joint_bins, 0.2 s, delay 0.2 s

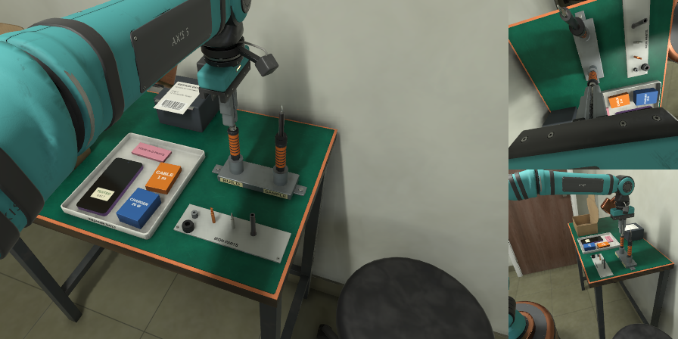R joints 1 11 88 0 81 -85, 767 -8 152, 0 0 -100, -100 10 0, 3. Camera 238 -217 582, 67 21 -71, 27 -96 -3

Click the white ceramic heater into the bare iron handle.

128 128 128 128 128 128 64
